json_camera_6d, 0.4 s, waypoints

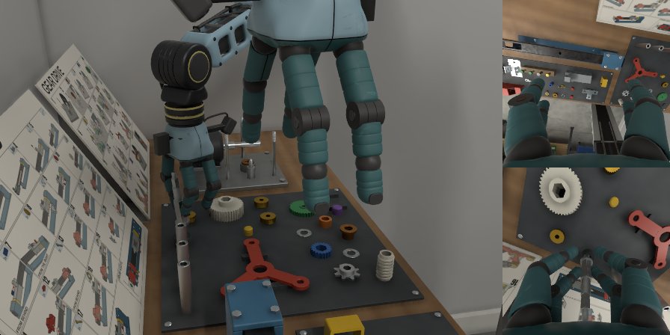R -100 53 793, 1 92 39, 61 30 -73, 21, tips 19 -19 131, 19 19 131, -19 14 134, -19 -14 134. L 38 -12 361, 2 92 39, -31 -37 88, 112, tips 19 66 131, 19 -66 131, -19 -66 131, -19 66 131. Base. Camera 1286, -2 -92 -39
{"right": {"position": [-0.100, 0.053, 0.793], "rotation": [0.792, -0.242, 0.561, 0.611, 0.301, -0.732], "gripper": 0.021, "thumb": [0.019, -0.019, 0.131], "index": [0.019, 0.019, 0.131], "middle": [-0.019, 0.014, 0.134], "ring": [-0.019, -0.014, 0.134]}, "left": {"position": [0.038, -0.012, 0.361], "rotation": [-0.952, 0.137, -0.275, -0.307, -0.369, 0.877], "gripper": 0.112, "thumb": [0.019, 0.066, 0.131], "index": [0.019, -0.066, 0.131], "middle": [-0.019, -0.066, 0.131], "ring": [-0.019, 0.066, 0.131]}, "base": [0.000, 0.000, 0.000]}

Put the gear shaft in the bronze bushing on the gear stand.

{"right": {"position": [-0.015, -0.041, 0.905], "rotation": [0.987, -0.075, 0.140, 0.158, 0.385, -0.909], "gripper": 0.021, "thumb": [0.019, -0.018, 0.131], "index": [0.019, 0.019, 0.131], "middle": [-0.019, 0.001, 0.130], "ring": [-0.019, -0.002, 0.130]}, "left": {"position": [0.038, -0.013, 0.361], "rotation": [-0.952, 0.135, -0.276, -0.307, -0.368, 0.878], "gripper": 0.112, "thumb": [0.019, 0.066, 0.131], "index": [0.019, -0.066, 0.131], "middle": [-0.019, -0.066, 0.131], "ring": [-0.019, 0.066, 0.131]}, "base": [0.000, 0.000, 0.000]}
